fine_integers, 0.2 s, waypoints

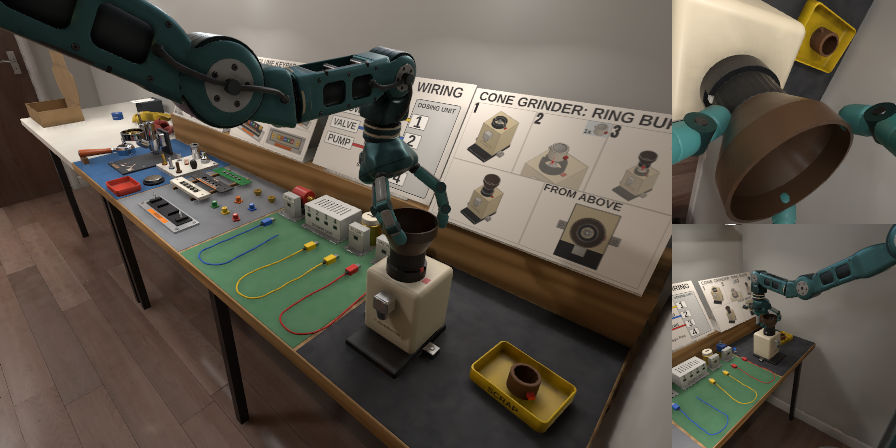R 615 -122 1035, -9 -58 -81, -11 -80 58, 81, tips 0 -48 152, 43 25 152, -41 24 152. Base. Camera 167 -449 1355, 57 65 -49, 75 -67 -1
61476,-12223,103500,25130,-1771,-693,8054,0,-4833,15192,4289,2476,15212,-4144,2393,15246,0,0,0

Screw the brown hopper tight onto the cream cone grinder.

61625,-12274,103596,24952,-2874,-948,6600,0,-2744,14754,1507,844,14464,-1683,994,14525,7,0,-3
